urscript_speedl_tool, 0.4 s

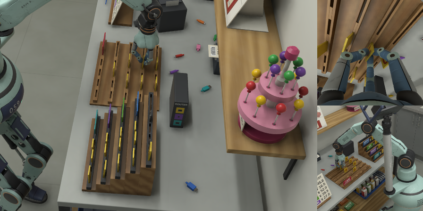R 80 1251 1397, 0 100 1, 100 0 -4, 7, tips 0 -12 147, 10 6 147, -9 6 147. Base. Camera 2132, 8 73 68, 99 -11 0

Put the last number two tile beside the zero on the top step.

speedl(in_tool([0.000, 0.000, -0.010, 0.00, 0.00, 0.00]), a=5)
rq_move(249)
set_thumb([0.000, -0.003, 0.001])
set_index([-0.014, -0.008, 0.001])
set_middle([0.000, 0.000, 0.000])
set_base([0.000, 0.000, 0.000])
